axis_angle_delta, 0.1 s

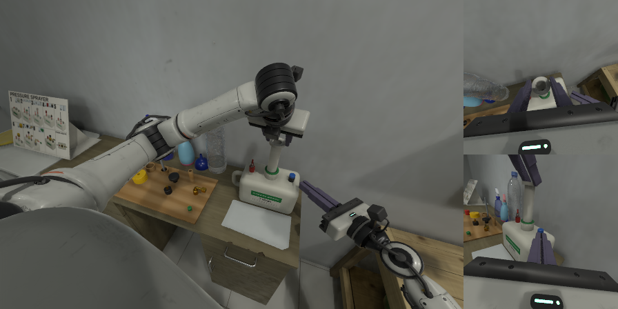R 568 65 159, 48 86 -17, 87 -49 0, 3. L 576 185 290, 61 10 -79, 16 -99 0, 48. Base. Head 36 40. Camera 139 49 593, 62 44 -64, 58 -81 0

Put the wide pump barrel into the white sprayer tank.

right position: 0.0 0.0 0.0; rotation: -0.90 -0.34 -0.29 0.1; gripper: 0.7
left position: -0.1 -0.1 -1.0; rotation: -0.76 0.45 -0.46 0.2; gripper: 3.9
base: 0.0 0.0 0.0
head: -0.1 0.0
